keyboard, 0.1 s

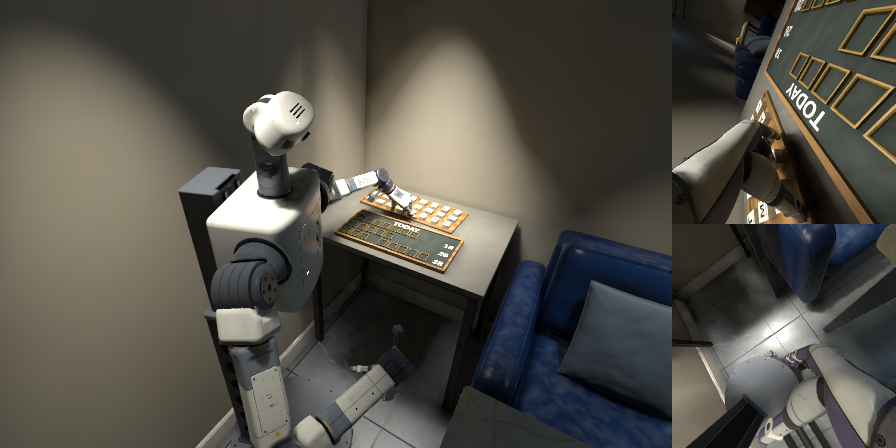R 75 949 653, -65 62 43, 71 70 8, 96, tips 15 -12 123, 21 106 124, 4 106 125, -13 107 122, -28 104 102. L 294 894 1456, 25 91 32, -79 0 61, 71, tips 12 12 123, 14 -105 124, 6 -43 75, -10 -40 66, -21 -39 60. Base. Camera 1672, -1 54 84, 100 2 0

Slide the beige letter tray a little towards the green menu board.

L> a3 s4 thumb 1 0 0
